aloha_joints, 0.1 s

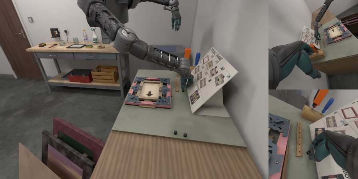R joints 53 17 -80 49 100 -43 -64, 586 -54 888, 0 1 -100, 24 97 0, 26, tips 14 27 124, 24 67 125, 6 67 125, -10 40 66. L joints 61 106 -72 123 120 -50 -51, 376 399 1196, 1 0 -100, -57 82 -1, 80, tips 14 0 125, 23 -94 126, 6 -94 125, -10 -40 66. Torso joints 552. Base. Camera 691 -943 1392, -42 75 -52, 88 47 -5
[1.068, 1.854, -1.253, 2.141, 2.092, -0.872, -0.888, 0.83, 0.014, 0.000, 0.125, 0.023, -0.094, 0.126, 0.006, -0.094, 0.125, -0.010, -0.040, 0.066, 0.924, 0.295, -1.392, 0.847, 1.742, -0.745, -1.116, 0.27, 0.014, 0.027, 0.124, 0.024, 0.067, 0.125, 0.006, 0.067, 0.125, -0.010, 0.040, 0.066, 0.552, 0.000, 0.000, 0.000]

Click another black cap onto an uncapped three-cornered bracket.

[1.068, 1.855, -1.253, 2.141, 2.092, -0.871, -0.889, 0.83, 0.014, 0.000, 0.125, 0.023, -0.095, 0.126, 0.006, -0.094, 0.125, -0.010, -0.040, 0.065, 0.903, 0.270, -1.379, 0.802, 1.748, -0.738, -1.154, 0.27, 0.015, 0.026, 0.124, 0.024, 0.067, 0.125, 0.006, 0.067, 0.125, -0.010, 0.040, 0.066, 0.552, 0.000, 0.000, 0.000]
